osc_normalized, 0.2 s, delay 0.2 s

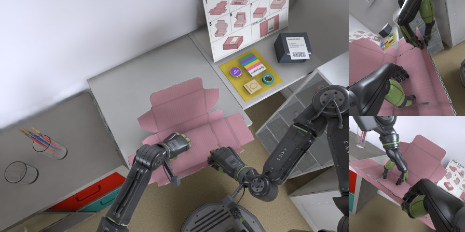R 376 -68 51, 26 18 -95, 96 3 26, 0, tips 16 36 123, 20 50 124, 4 49 125, -12 47 122, -27 49 109. L 473 14 17, 4 1 -100, -16 99 0, 49, tips 15 -14 124, 21 -78 125, 4 -79 125, -12 -80 121, -28 -82 109. Base. Camera 286 116 903, 34 -17 -92, -49 -87 -2

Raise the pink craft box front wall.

[0.009, -0.016, 0.000, 0.003, 0.036, 0.047, 1.00, 0.000, 0.000, 0.000, 0.000, 0.000, 0.000, 0.000, 0.000, 0.000, 0.000, 0.000, 0.000, 0.000, 0.000, 0.000, -0.010, 0.002, 0.011, -0.003, -0.001, 0.056, -0.06, 0.000, 0.000, 0.000, 0.000, 0.000, 0.000, 0.000, 0.000, 0.000, 0.000, 0.000, 0.000, 0.000, 0.000, 0.000, 0.000, 0.000, 0.000]
